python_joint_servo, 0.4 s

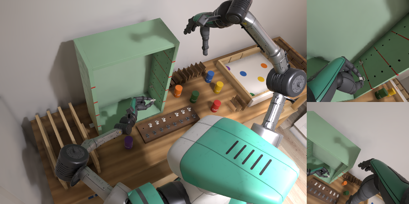R joints 157 37 -91 77 -77 103 -138, 467 -169 558, 0 0 -100, 100 0 0, 96, tips 15 -12 123, 21 106 124, 4 106 125, -13 107 122, -28 104 102. L joints 103 32 -124 98 -60 -26 -122, 564 -82 114, -1 -98 -19, -100 0 5, 2, tips 16 -34 124, 16 -57 126, 7 -44 68, -10 -41 61, -21 -40 55. Torso joints 193. Base. Camera -32 327 1126, 47 -34 -81, -46 -88 10
right.servo_j([2.732, 0.646, -1.589, 1.347, -1.352, 1.801, -2.417])
right.gripper.move(0.096)
right.move_thumb(0.015, -0.012, 0.123)
right.move_index(0.021, 0.106, 0.124)
right.move_middle(0.004, 0.106, 0.125)
right.move_ring(-0.013, 0.107, 0.122)
right.move_little(-0.028, 0.104, 0.102)
left.servo_j([1.800, 0.554, -2.162, 1.716, -1.048, -0.446, -2.125])
left.gripper.move(0.002)
left.move_thumb(0.016, -0.034, 0.124)
left.move_index(0.016, -0.057, 0.126)
left.move_middle(0.007, -0.044, 0.068)
left.move_ring(-0.010, -0.041, 0.061)
left.move_little(-0.021, -0.040, 0.055)
torso.move(0.193)
base.move(0.000, 0.000, 0.000)

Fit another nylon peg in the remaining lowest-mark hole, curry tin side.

right.servo_j([2.731, 0.645, -1.590, 1.348, -1.352, 1.801, -2.415])
left.servo_j([1.779, 0.493, -2.144, 1.678, -1.005, -0.457, -2.160])
left.gripper.move(0.000)
left.move_thumb(0.017, -0.038, 0.123)
left.move_index(0.017, -0.053, 0.124)
left.move_middle(0.007, -0.044, 0.069)
